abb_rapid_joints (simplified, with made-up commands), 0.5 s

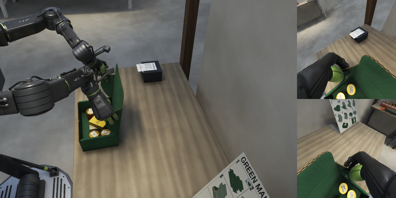R joints 108 20 -121 96 76 -78 162, 551 -114 194, 29 28 -91, 25 -95 -21, 0, tips 13 44 123, 22 56 123, 2 58 124, -10 44 56, -22 42 51. L joints 93 30 -99 98 63 -93 155, 549 142 194, 29 -28 -91, -23 -95 22, 0, tips 14 -44 123, 22 -55 124, 4 -59 124, -10 -43 55, -22 -42 51. Torso joints 446. Base. Camera 529 -906 989, 16 73 -67, 98 -20 1
T_ROB_R: MoveAbsJ [108.0,20.3,-120.7,96.3,75.7,-78.4,161.8], v10, fine, tool0;
T_ROB_R: g_MoveTo 0.0;
T_ROB_R: Set_thumb [13.1,44.0,123.1];
T_ROB_R: Set_index [22.2,56.0,123.2];
T_ROB_R: Set_middle [1.6,57.7,124.2];
T_ROB_R: Set_ring [-10.0,43.5,55.7];
T_ROB_R: Set_little [-21.9,41.8,50.9];
T_ROB_L: MoveAbsJ [92.6,30.0,-99.4,98.4,62.7,-93.2,155.1], v10, fine, tool0;
T_ROB_L: g_MoveTo 0.0;
T_ROB_L: Set_thumb [13.5,-44.3,122.9];
T_ROB_L: Set_index [22.3,-55.4,124.4];
T_ROB_L: Set_middle [3.8,-58.9,124.0];
T_ROB_L: Set_ring [-9.9,-43.2,55.5];
T_ROB_L: Set_little [-21.7,-41.7,51.2];
Set_torso [446.3];
Set_base [0.0,0.0,0.0];

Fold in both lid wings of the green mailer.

T_ROB_R: MoveAbsJ [107.2,18.1,-120.0,93.8,77.9,-81.3,165.6], v20, fine, tool0;
T_ROB_R: Set_thumb [20.8,70.2,110.0];
T_ROB_R: Set_index [22.1,49.6,120.8];
T_ROB_R: Set_middle [4.8,41.1,114.6];
T_ROB_R: Set_ring [-10.1,43.6,55.6];
T_ROB_R: Set_little [-21.6,41.8,50.9];
T_ROB_L: MoveAbsJ [92.0,27.7,-98.9,96.2,63.7,-95.8,159.0], v20, fine, tool0;
T_ROB_L: Set_thumb [20.9,-68.6,110.8];
T_ROB_L: Set_index [20.9,-46.0,120.7];
T_ROB_L: Set_middle [4.7,-43.7,116.6];
T_ROB_L: Set_ring [-10.0,-43.3,55.3];
T_ROB_L: Set_little [-21.1,-40.8,52.0];
Set_base [0.0,-0.1,0.0];
